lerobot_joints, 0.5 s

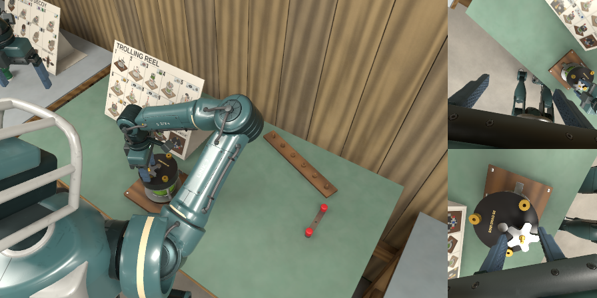R joints 122 29 -117 117 -68 70 166, 369 -89 161, 0 0 -100, -100 -3 0, 52. L joints 147 33 -122 81 -46 102 -140, 438 208 415, -1 0 -100, 0 -100 0, 110. Torso joints 371. Base. Camera -223 -403 990, 64 9 -77, 11 -99 -3
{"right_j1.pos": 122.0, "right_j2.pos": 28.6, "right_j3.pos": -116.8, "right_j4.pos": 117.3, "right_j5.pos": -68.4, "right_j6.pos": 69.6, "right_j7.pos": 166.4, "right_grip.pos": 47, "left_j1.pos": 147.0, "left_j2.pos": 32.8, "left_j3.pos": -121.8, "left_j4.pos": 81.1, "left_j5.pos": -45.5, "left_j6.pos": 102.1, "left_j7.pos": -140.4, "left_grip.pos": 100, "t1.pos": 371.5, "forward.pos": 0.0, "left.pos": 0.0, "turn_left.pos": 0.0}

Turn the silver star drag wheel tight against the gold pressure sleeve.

{"right_j1.pos": 118.6, "right_j2.pos": 29.8, "right_j3.pos": -113.1, "right_j4.pos": 117.2, "right_j5.pos": -71.0, "right_j6.pos": 73.0, "right_j7.pos": 136.8, "right_grip.pos": 59, "left_j1.pos": 147.0, "left_j2.pos": 32.8, "left_j3.pos": -121.8, "left_j4.pos": 81.1, "left_j5.pos": -45.5, "left_j6.pos": 102.1, "left_j7.pos": -140.3, "left_grip.pos": 100, "t1.pos": 371.5, "forward.pos": 0.1, "left.pos": 0.0, "turn_left.pos": 0.0}
